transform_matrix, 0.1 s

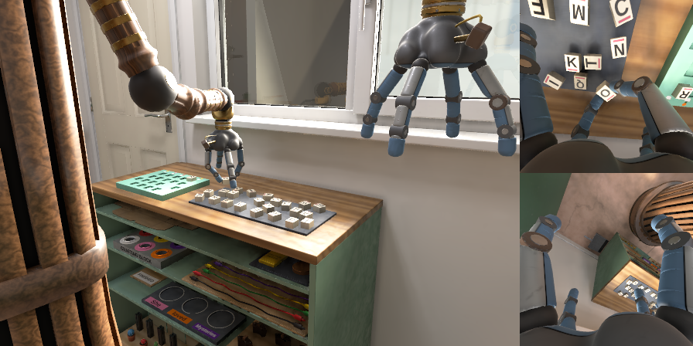R 416 -418 320, 0 0 -100, 0 100 0, 195, tips 0 -110 179, 109 0 179, 0 109 179, -109 0 179. L 587 351 60, 1 0 -100, -89 46 0, 23, tips 0 21 179, 138 0 164, 0 -21 179, -139 0 163. Base. Camera -180 -648 419, 66 70 -26, 73 -69 -1
right matrix: -1.000 0.001 -0.003 0.416 0.001 1.000 0.001 -0.418 0.003 0.001 -1.000 0.320; gripper: 0.195; thumb: 0.000 -0.110 0.179; index: 0.109 0.000 0.179; middle: 0.000 0.109 0.179; ring: -0.109 0.000 0.179
left matrix: -0.455 -0.890 0.007 0.587 -0.890 0.455 0.005 0.351 -0.007 -0.004 -1.000 0.060; gripper: 0.023; thumb: 0.000 0.021 0.179; index: 0.138 0.000 0.164; middle: 0.000 -0.021 0.179; ring: -0.139 0.000 0.163
base: 0.000 0.000 0.000

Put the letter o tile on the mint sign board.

right matrix: -1.000 0.001 -0.003 0.416 0.001 1.000 0.001 -0.417 0.003 0.001 -1.000 0.320
left matrix: -0.296 -0.955 -0.004 0.572 -0.955 0.296 0.004 0.378 -0.003 0.005 -1.000 0.067; gripper: 0.008; thumb: 0.000 0.020 0.178; index: 0.136 0.000 0.165; middle: 0.000 -0.018 0.177; ring: -0.137 0.000 0.165
